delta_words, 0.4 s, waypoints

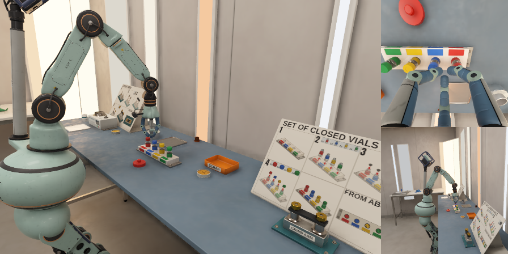R -192 389 1196, 0 100 0, -23 0 97, 10, tips 0 -13 146, 13 7 146, -11 6 147. Base. Camera 491, 0 28 96, 100 -2 0

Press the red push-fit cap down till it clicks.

R left 22 down 5 away 24 tipaway 0 close 10t500507501i495497500m507496500 B500500500
